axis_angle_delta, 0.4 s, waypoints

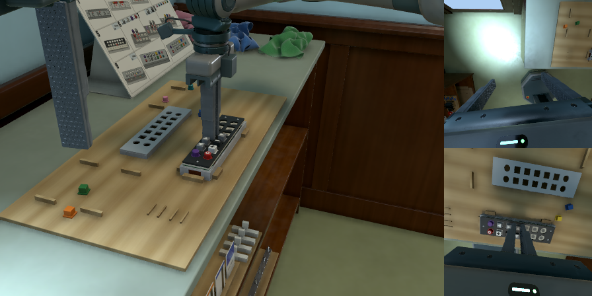R 526 -273 49, 0 0 -100, -15 -99 0, 12. L 540 260 283, 0 0 -100, 0 -100 0, 128. Base. Camera 358 489 459, 16 -85 -50, -98 -19 1

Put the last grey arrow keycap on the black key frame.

right position: 0.0 0.0 0.0; rotation: -0.12 0.15 -0.98 0.5; gripper: 2.7
left position: 0.0 0.0 0.0
base: 0.0 0.0 0.0
